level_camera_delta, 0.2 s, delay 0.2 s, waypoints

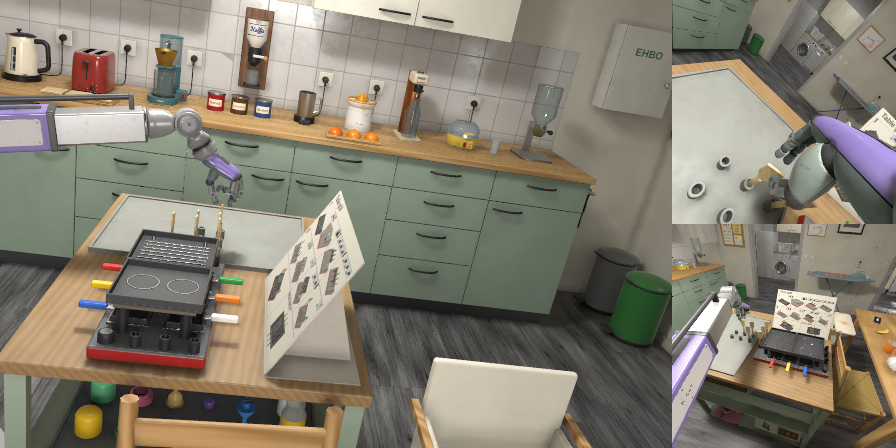R -208 573 1610, 0 100 0, 98 0 18, 23, tips 15 29 122, 24 67 123, 6 67 123, -9 31 79, -18 32 70. Base. Camera 1580, 6 34 94, 99 -17 0

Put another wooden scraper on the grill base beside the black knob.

R500522500500501500491t501507498i500496499m500496498r500499497l500500498 B500500500
